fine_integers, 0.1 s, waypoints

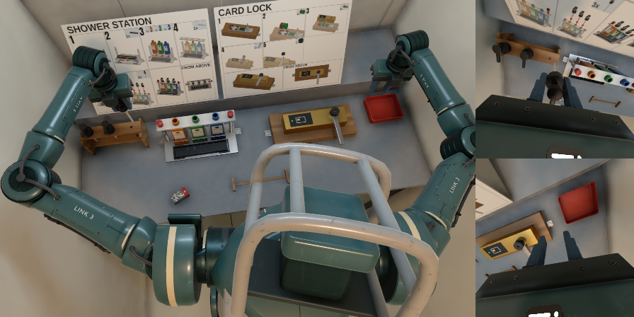R 581 -357 190, 1 0 -100, 0 -100 0, 34. L 479 436 257, 1 -1 -100, 16 -99 1, 31. Base. Camera 8 100 1089, 35 0 -94, 0 -100 0
58053,-35683,19036,31408,51,90,3401,47923,43572,25739,31228,2555,194,3100,0,0,0

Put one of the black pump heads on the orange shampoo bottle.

58037,-35598,19030,31409,52,90,3401,48483,34402,28137,31239,2525,115,1475,-1,-29,-3
